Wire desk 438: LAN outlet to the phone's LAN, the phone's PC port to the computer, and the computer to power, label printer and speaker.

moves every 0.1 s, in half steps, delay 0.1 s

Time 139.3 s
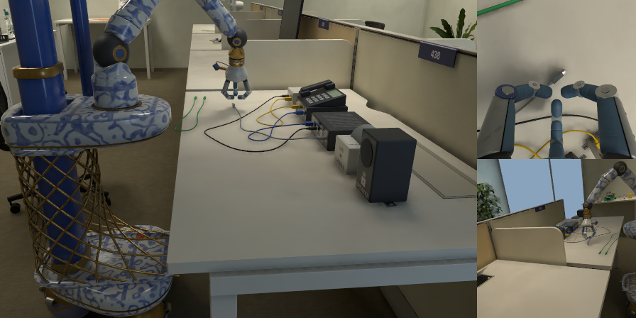C522 R497598665498596529582485555016t500484632i514508633m486508633e446482623

R500510508487508498500t500501500i498499499m501499499
R501522516476516497500t500504498i494497497m506496497
R501528523472520496500t500501500i498499499m502499499
R502526520473518494500t500504497i494497496m506496496
R500520513480512496500t500499502i502501502m498501502
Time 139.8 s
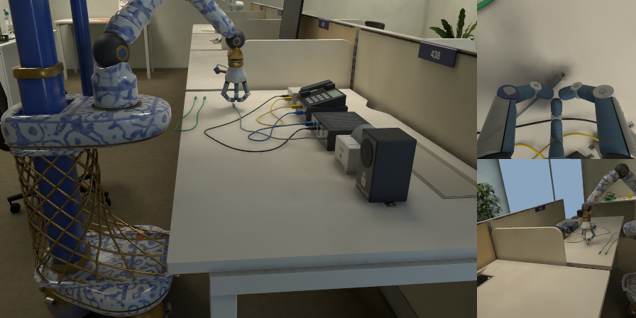C522 R498603667501599516587491548009t500487631i511506631m489506631e442487633

R499514504491508499500t500499501i502501502m498501502
R496508499t500498502
R493504498
R489502497
R486502496t500498502
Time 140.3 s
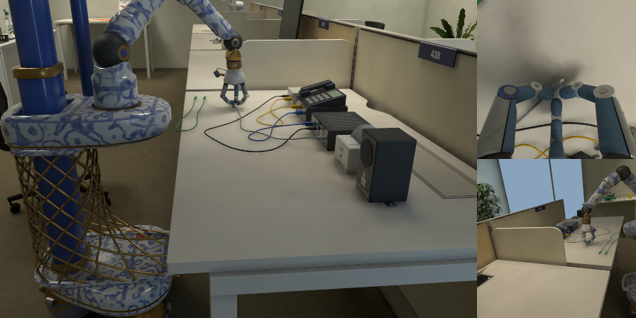C522 R497606669504600506590493543011t500488631i512507632m488507632e439491639

R484502495498500501500
R484504495497498503500t500494503i503501500m497502500
R488506493503494503500t500494502
R491506490509488501500
R493504490515482502500t500500499
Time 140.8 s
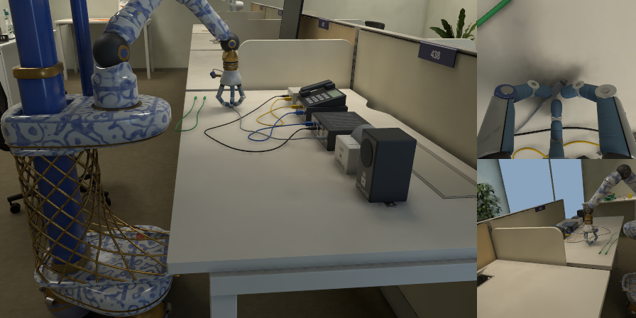C522 R493607667503600506589495545017t500483633i514508632m486508632e438489638

R495504491520478504500
R500504494525476505500
R503504495526474504500t500501500e549494447
R503502497526474504500
R503502497529476506500
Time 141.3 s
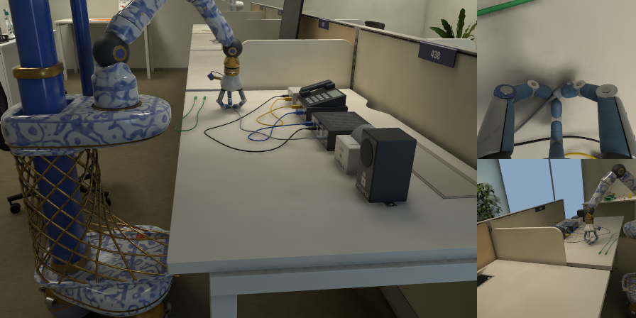C522 R492608666495596527577486562018t500483633i515508632m485509632e448486626

R503502497527482506500
R504502499523486506500t500503500i498499500m502499500
R502502499516492504500t500505500i496498500m504498500
R501502498511498503500i496498500
R501502498509500503500t500504500i496498500m504497500
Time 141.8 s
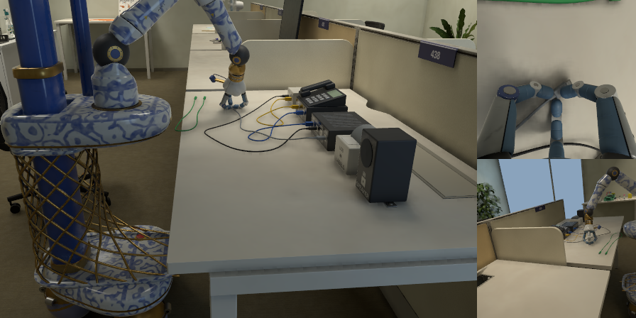C522 R493609666487589544569476568012t500487632i513507633m488508632e459488614

R501502498507500504500t500504500i496498500m504497500
R501504498507500502500t500499500i496498500m500499500
R499504498507500502500t500501499i498499499m502498499
Rt500504497i495497496m505496496
hold
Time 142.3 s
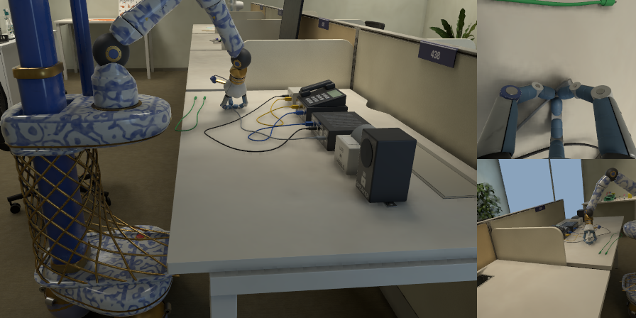C522 R493608666484585551570473567007t500489632i509505632m490507633e462489610

hold
Rt500504498i497498499m505496497
Ri497498499m505496496
R500502500t500505497i496498498m506495495
R500494500
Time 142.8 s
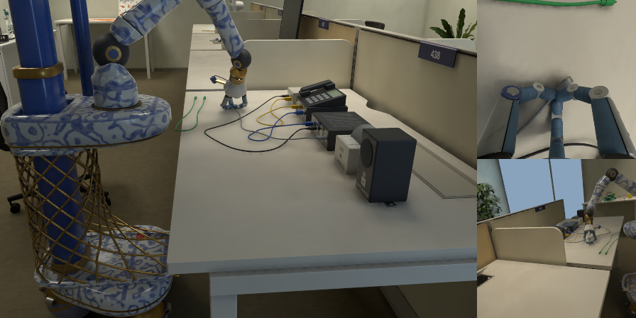C522 R493609665484585551570473567002t500490632i506503630m492506632e462489610

R500484500t500506496i495497497m508494494
R499478498t500507496i494497497
R501474496502500501500m509494493
R504466493505500503500i494497496
R505458490507500502500t500508495i494496496
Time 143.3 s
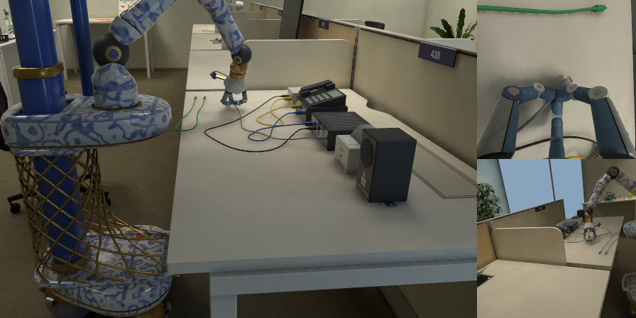C522 R493603665484584552570473566001t500491633i505503630m492506633e460487609

R507456488507500502500
R506460486507498502500
R505476490
R501492498502500501500
hold
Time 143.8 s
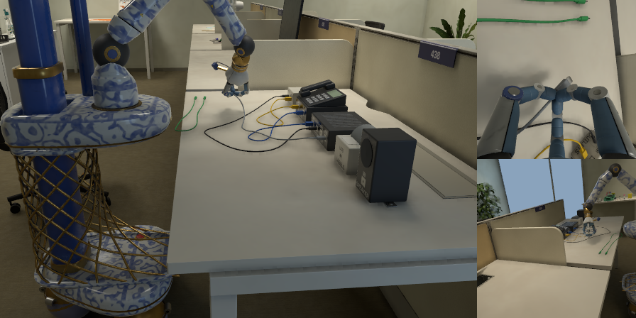C522 R494594662482581556570471565001t500491633i505503630m492506633e457482604

hold
hold
hold
hold
R512494469502510499500
R522488435502522501500e491484469
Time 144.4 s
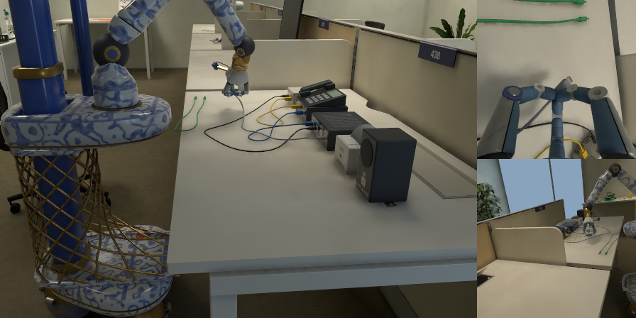C522 R495594662483581556571470564001t500491633i505503630m492506633e458482604

R528486412505530503500
R532486405504534501500
R534486400504534501500
R532486400504534501500
R532488400502534501500
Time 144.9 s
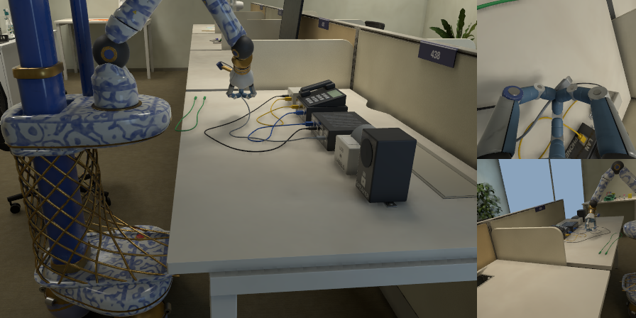C522 R504590637500578563587469539001t500491633i505503630m492507633e455477592

R532488400502534501500
R532490400504534501500
R534490400504534499500
R534492400502534499500
R533494402502534501500e499500475
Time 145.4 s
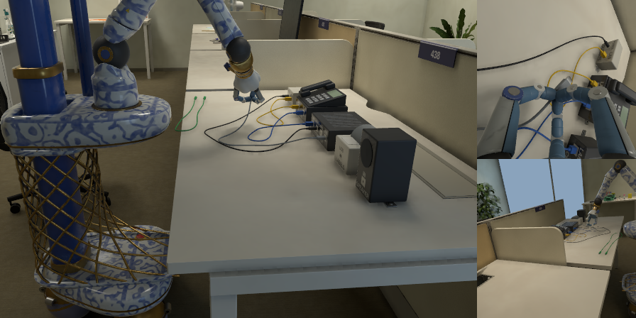C522 R513587612518576563594468511001t500491633i505503630m492507633e452475580

R533494402502534499500
R534496400500534500500
R534498400500534500500m510493492
R533502402500534500500
R533504402500534500500
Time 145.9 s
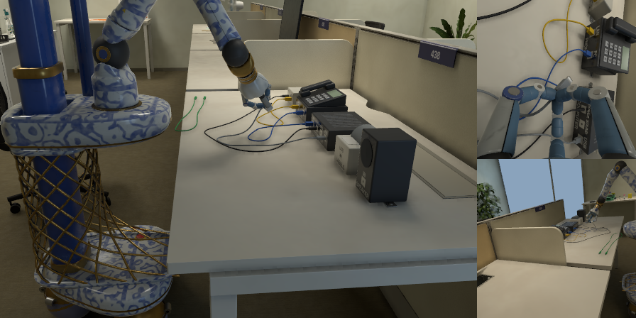C522 R524586581539575554592469477001t500491633i505503630m492506633e453476572

R533506402498534501500
R533510402499534502500i493496495m510492491
R535512402499534502500t500509494i492495494m512491490
R535514402497534503500t500510493i490494493m513491489
R533516404497534503500t500511492i490494492m513490488e524528484
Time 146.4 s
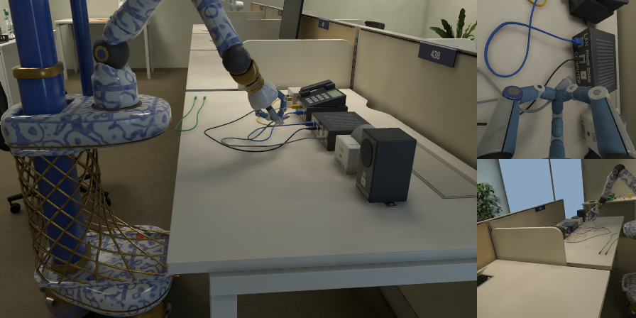C522 R534589554552576538581471449001t500491633i505503630m492506633e456481564

R533520404497532505500m514490488
R534520406497532505500
R536520405497532505500
R536520405497532505500
R538520417497530503500
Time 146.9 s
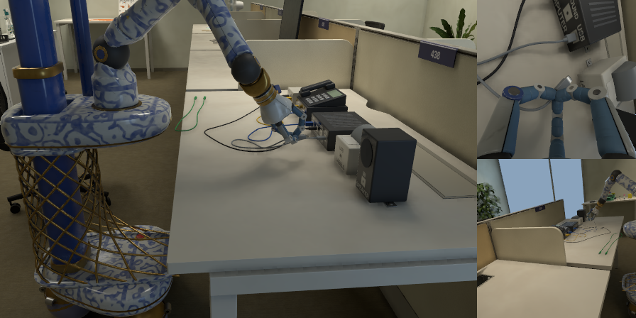C522 R543593529556579522565473429001t500491633i505503630m492506633e464491558

R539520436499528502500
R537518457499522502500
R537516476498516501500
R537514491499512498500
R535514498500510500500
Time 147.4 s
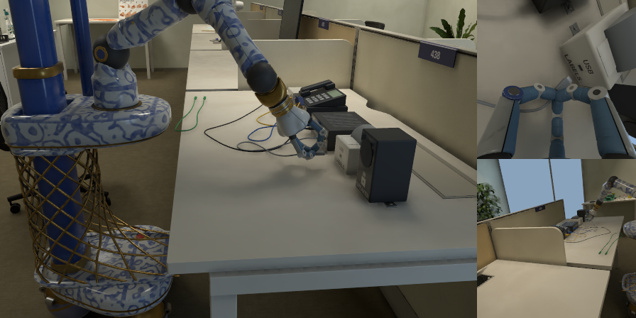C522 R554599513558581508548475416001t500491633i505503630m492506633e470502555

R521508500t500508494i493496495m510492491
hold
R500498500499502498500
hold
hold
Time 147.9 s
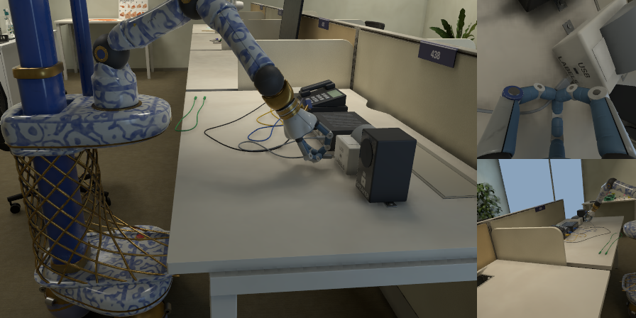C522 R558601512558581506544475414001t500491633i505503630m492506633e473505556

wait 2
R502498501
R507498504499500498500
R507496504501500498500
R507496504
R507496504501500498500
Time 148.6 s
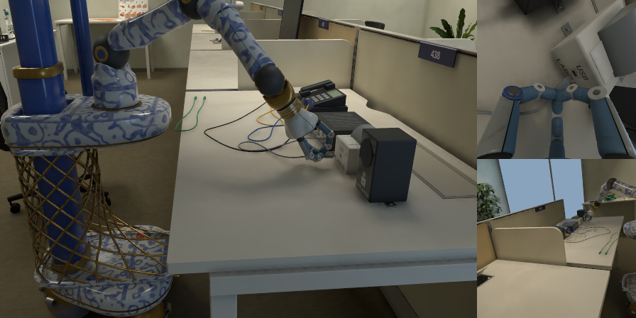C522 R559600513559581506544474414001t500491633i505503630m492506633e473505556

R507498504
R509500501
R510504499
R510506497
R507506496
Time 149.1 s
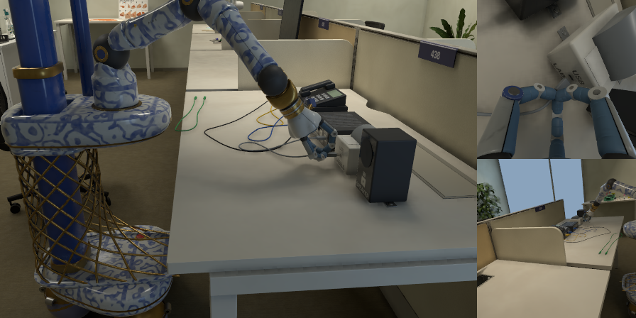C522 R561600514560580506544474414001t500491633i505503630m492506633e473507556

R508500500
R509496503
R507498504t500509494i492495494m511492490
R507500502t500510493i491494493m513491489
Rt500511492i490494492m514491488
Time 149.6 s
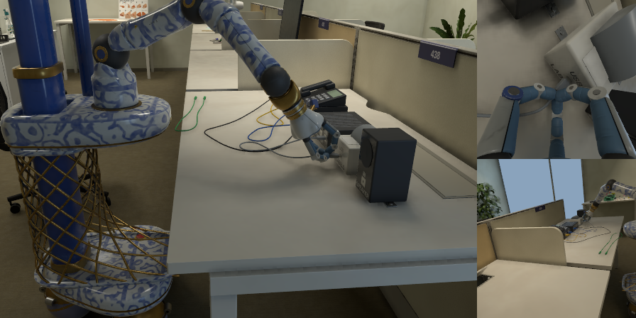C522 R563600513560580506544474414001t500491633i505503630m492506633e474508556

hold
hold
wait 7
R509500503501502498500t500517486i483490483m521486478
R514500506501502496500t500525477i475485469m529482463
R518500505500500494500t500526475i474484467m530481460
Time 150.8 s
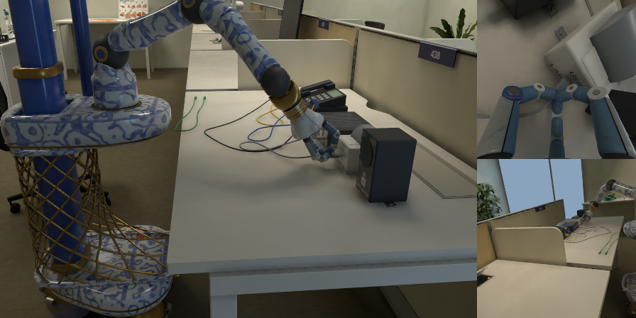C522 R563600513560580506543474413000t500491633i505503630m492506633e474508556

R520500504
R525502505
R523504506
R522500504
R520500504
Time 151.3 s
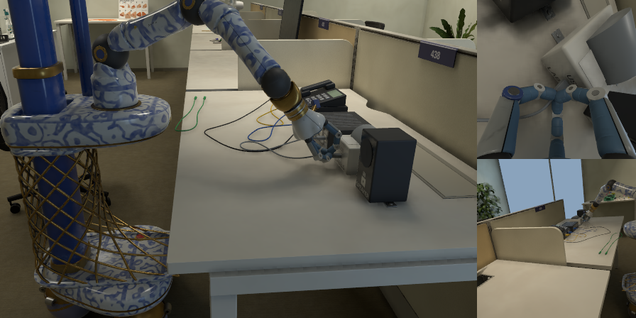C522 R565600514562578506542473413000t500491632i503503630m491506633e474509555

R516500504
R507500504
R503500503e501498504
R497500503e501498504
Rm531481459e501498502
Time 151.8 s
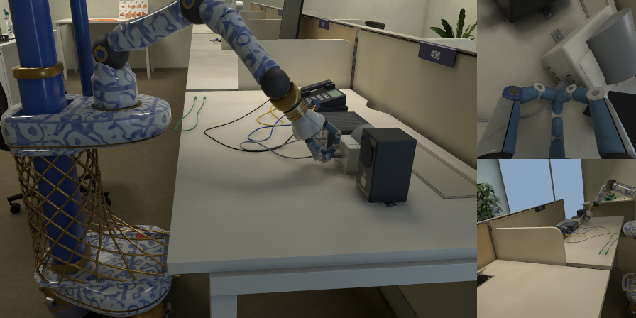C522 R565600514562578506542473413000t500491633i503503630m491507634e474508555

R499500502i474483466m531480458
Rt500526474
hold
Rt500525475i474483467m531480459
R498500501t500519482i480487477m525483470
Rt500504494i496496494m510492489
Rt500493499i509503501m496500497
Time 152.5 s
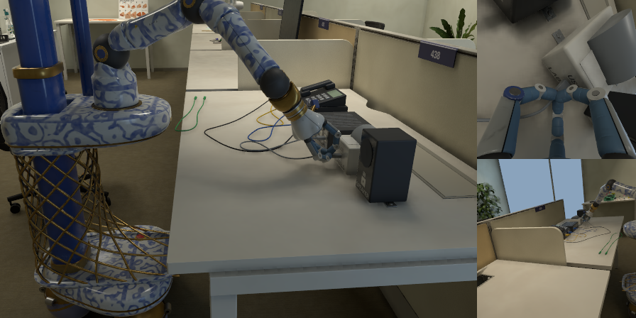C522 R564601514562578506542473413000t500492633i503504630m492507634e474508555

Rt500491500i511505502m494501498
Rt500493501i509505503m493501500
hold
Rm499501501
hold
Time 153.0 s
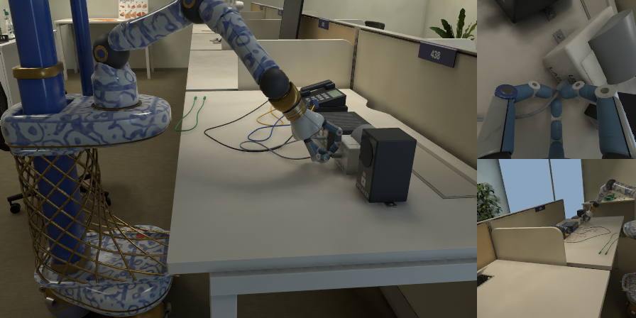C522 R564601514562578506542473413016t500484633i514508632m486508632e474508555

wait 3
R488482502500496500500
R475464508500490500500
R465460523499486498500
R461468543499484498500
R457474565500482500500
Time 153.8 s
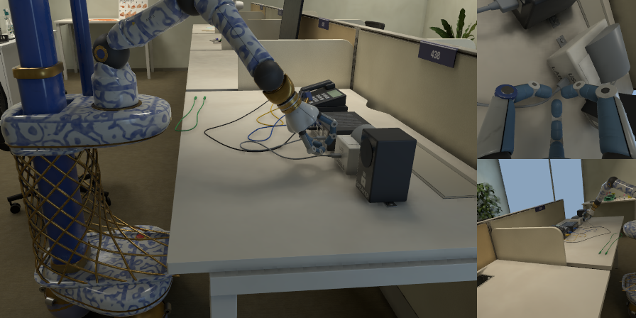C522 R559595516562577510547473416017t500484633i514508632m486509633e470501556

R452480584500478500500e471446530
R449484593501476498500e469448530
R449486595501478498500
R449484593502478499500
R449484595502476499500
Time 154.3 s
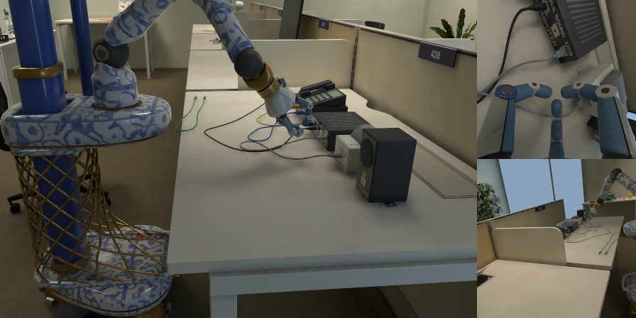C522 R546589538561576521561471427017t500484633i514508632m486509633e462486563

R449486595502476499500
R449486595501478498500
R449486593499478498500
R449486595500476500500
R449488593502476499500
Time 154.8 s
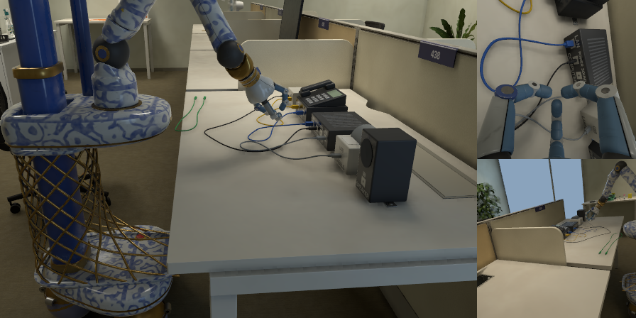C522 R533585561558575532573469439017t500484633i514508632m486509633e451475570

R449492595502478499500
R449494595501478502500
R449494595501476502500
R449496593500476500500
R451498592498478501500
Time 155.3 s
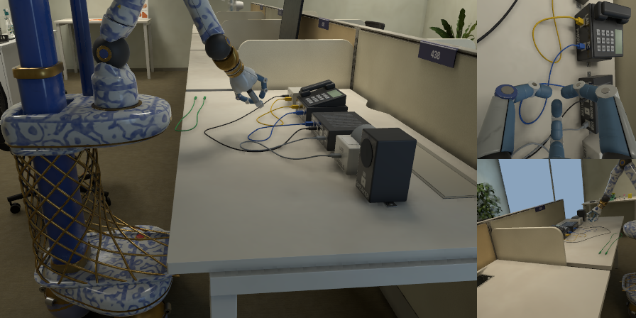C522 R517583590549574545585469458017t500484633i514508632m486509633e443469577

R451500592499478502500
R449502593499478502500
R449502593498478501500
R451504592498478501500
R451506592497478503500
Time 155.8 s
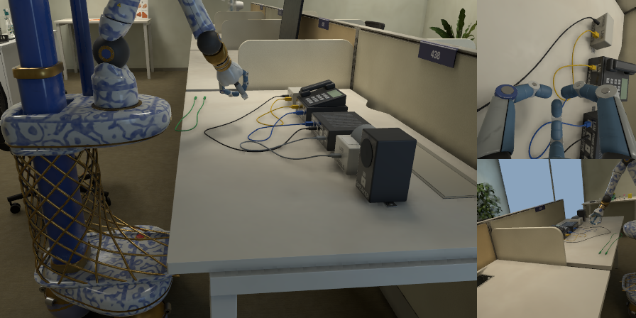C522 R503583616539576552592469477017t500484633i514508632m486509633e436465584

R451510592497478503500
R451512592497478503500
R451512592497478503500
R451512592496480501500
R451514592496480501500
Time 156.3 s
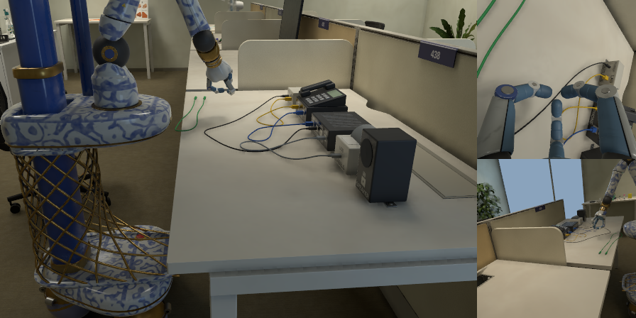C522 R488586642526579556595470497017t500484633i514508632m486509633e435465591

R451514592494478502500
R449516593494478502500
R451514592496478501500
R450516590494478502500
R450516590494480500500
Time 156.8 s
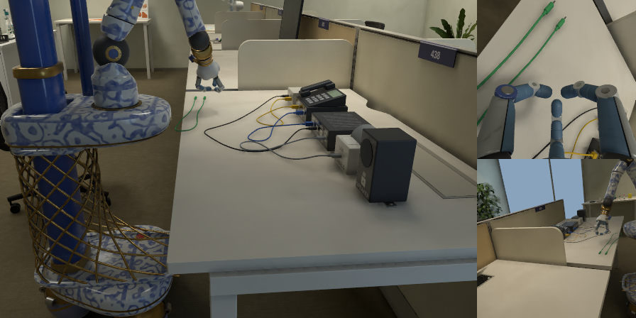C522 R475590665515581556594471516017t500484633i514508632m486509633e438468602

R452518590496480499500
R463524578496480501500
R474528564498482501500
R485532548500484500500
R494534535498486501500
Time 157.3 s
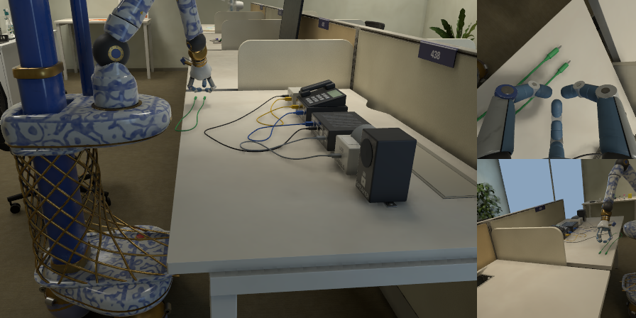C522 R462597690504584553589473537017t500484633i514508632m486509633e444476614

R500520519
hold
hold
hold
R505510515502496499500
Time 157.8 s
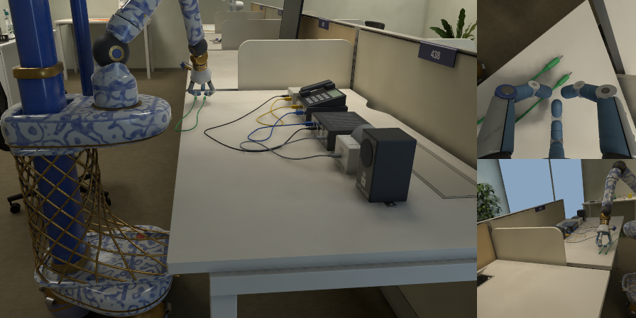C522 R461601695500585553587474542017t500484633i514508632m486509633e448481618

R507522531501494498500
R505526530
R501520518500498500500
R502518508
R503518503t500503500i498499500m502498500
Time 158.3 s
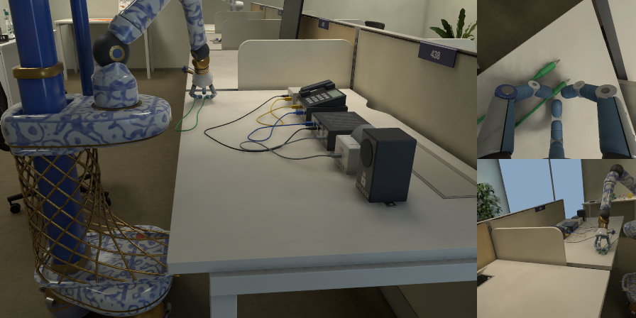C522 R462606701499585553585473545017t500484633i514508632m486509633e451486622

R502510501t500505500i496497500m504497500
R502506499t500505500m504497500
Rt500504500i496497500m504497500
R504506499t500504500i500500501m504497500
Rt500502501m500499500
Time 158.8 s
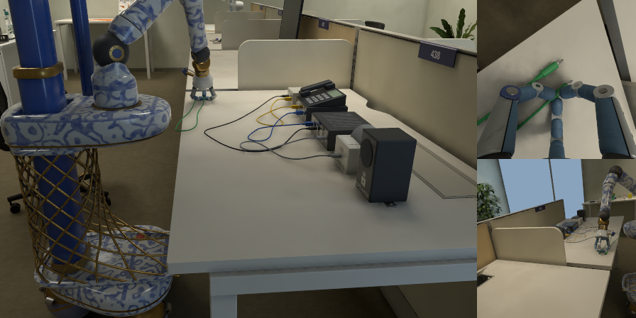C522 R462608701499585553585473545008t500489632i512507632m490506633e453488623

Rt500503498i494497497m505496496
R502506499
hold
Rt500503498
hold
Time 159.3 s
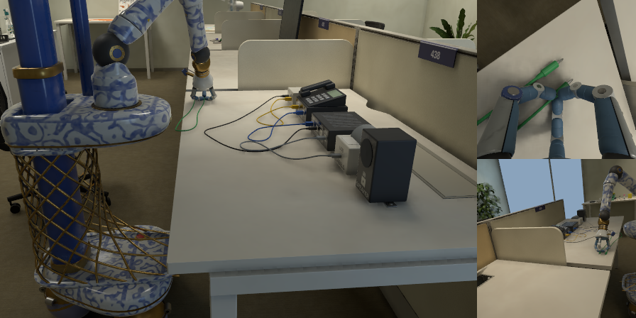C522 R462608700499585553585473545005t500490632i510505631m491507633e452488623

hold
hold
R502496499
R502486499e495492491
R502476499502500499500t500504498i499499501m505495496e484484495
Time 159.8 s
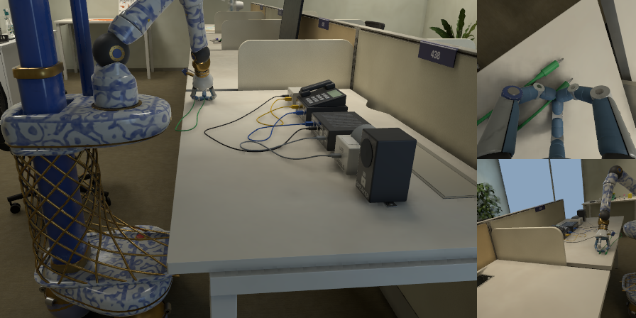C522 R462608700499585553585473545002t500491632i507504629m492507633e453487623

R501472498t500504497i498499499m506495495e480478496
R504466493504500501500t500505497i497499499m507494495e481476487
R507460489506500500500t500506496i496498498m508494494e483474478
R509456487509500501500m508493493e484474474
R509460487509500501500t500507495i495497497m509493492e487476472
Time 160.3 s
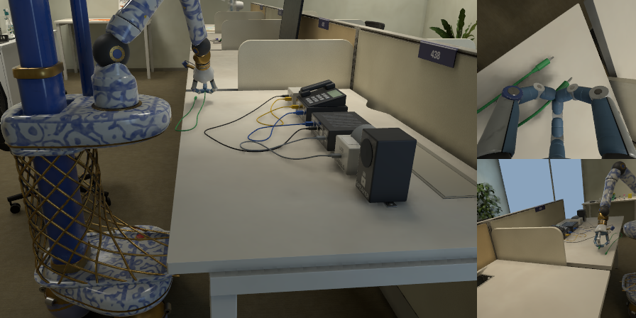C522 R464599699499582557585471544001t500491633i506503629m492507633e448482619

R506474492
hold
hold
hold
hold
hold
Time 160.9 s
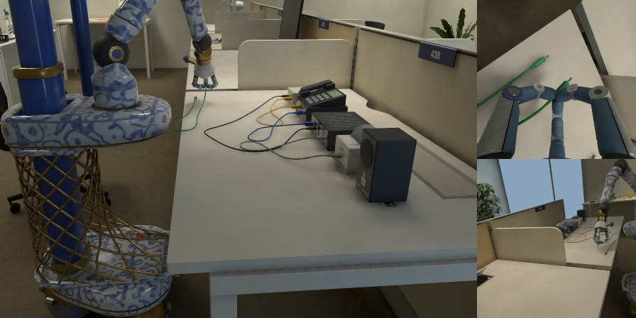C522 R465594697498581559585470543001t500491633i506503629m492507633e446478616

hold
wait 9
R517494472502508499500
R532488442504518499500
R541486421504526501500
R547486413504528501500
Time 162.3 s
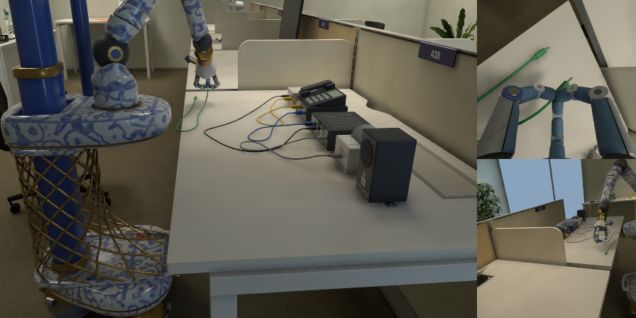C522 R468593691503580560588469537001t500491633i506503629m492507633e446476611

R550486410504528499500
R552486409504530499500i495497497m510492492
R550488410504530499500t500509494i494496496m511492491
R550488410502530499500i493496495m512491490
R550490410502530499500m511491490
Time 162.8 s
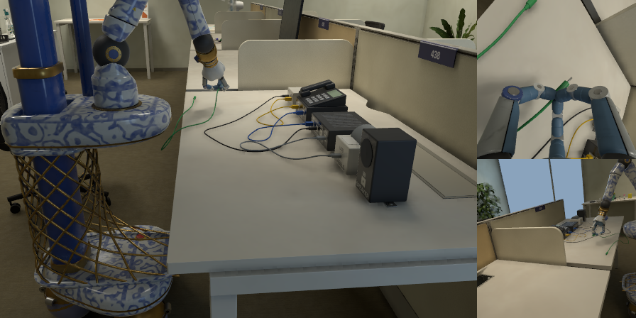C522 R482589666520577561594468510001t500491633i506503629m492506633e440470601

R550492410501530498500t500508495i495497497m510492492
R550492410501528498500
R550494410502528499500
R552496409500530500500i494497496
R552496409500530500500
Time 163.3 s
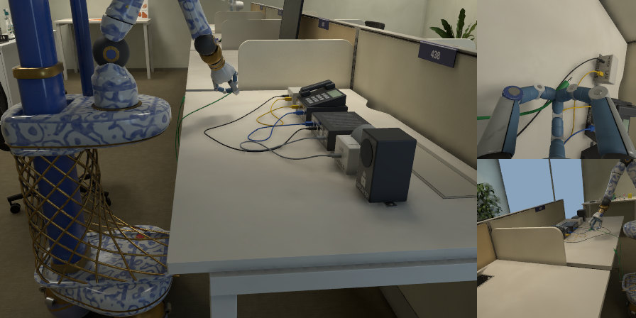C522 R497587641536575555593467483001t500491633i505503630m492507634e439467594

R552498409499530498500t500509494i494496496m511491491
R552500409498528499500t500508494i494497496m511492491
R552504409498528501500
R550506410499530502500e520508475
R552508411499530502500e523510474
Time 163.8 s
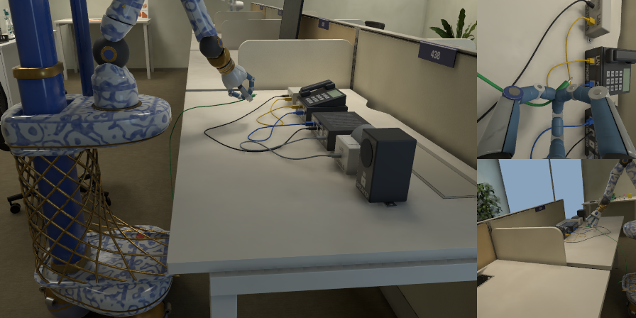C522 R512587616550576542585467458001t500491633i505503630m493506634e441468588

R550512411499528502500e527514477
R550516411497528503500t500509493i493496495m511491490
R552518411497528503500t500510493i492496494m512491489
R552518411497526503500t500511492i491495493m514490487
R550520411497526505500
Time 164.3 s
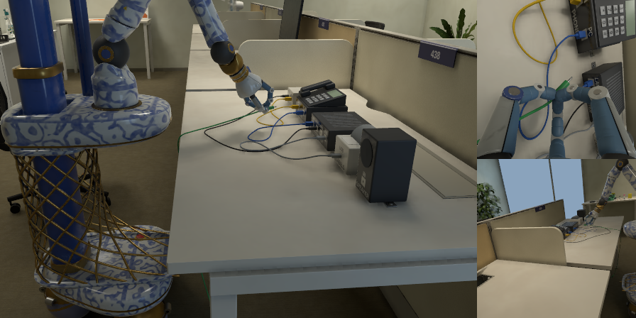C522 R526591591557578527572469438001t500491633i505503630m493507634e449473581

R551520413497528505500
R552518415497528505500
R549518429497524505500
R548518444499520502500
R545516463498516501500
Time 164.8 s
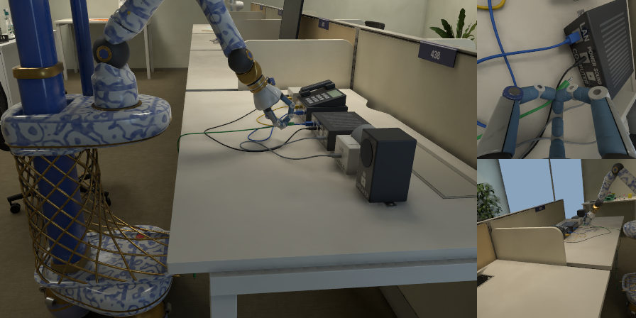C522 R540597567557581511556471422001t500491633i505503630m493507634e458480574

R540512480498514501500
R538512493500512500500
R535512498500510500500t500508494i494497496m511491491
R523506499
hold
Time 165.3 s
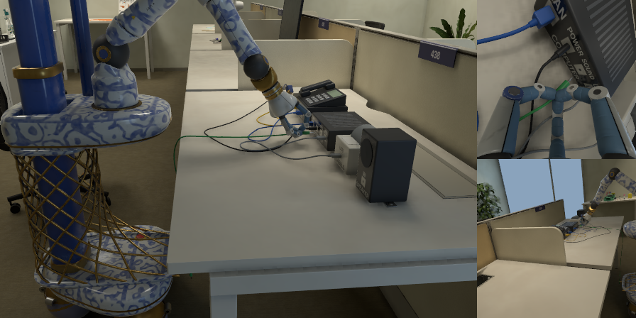C522 R551601561557582504546472416001t500491633i505503630m493507634e465488572

hold
hold
hold
hold
hold
